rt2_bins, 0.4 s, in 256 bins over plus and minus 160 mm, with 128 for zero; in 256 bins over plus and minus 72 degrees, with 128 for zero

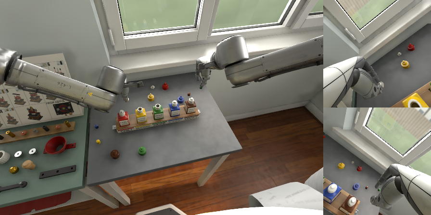R 599 -299 191, 0 0 -100, 100 0 0, 12, tips 15 30 134, 17 71 135, 7 47 80, -11 44 71. L 648 30 115, 1 0 -100, -100 0 -1, 1, tips 17 -38 134, 18 -63 135, 7 -48 72, -11 -45 64. Base. Head -13 51. Camera 130 -19 656, 61 -14 -78, -23 -97 0

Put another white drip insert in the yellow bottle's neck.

0 128 128 128 128 128 128 225 128 128 128 128 128 128 128 128 128 128 128 128 80 94 145 128 128 128 255 128 128 128 128 128 128 128 128 128 128 128 128 128 128 128 128 128
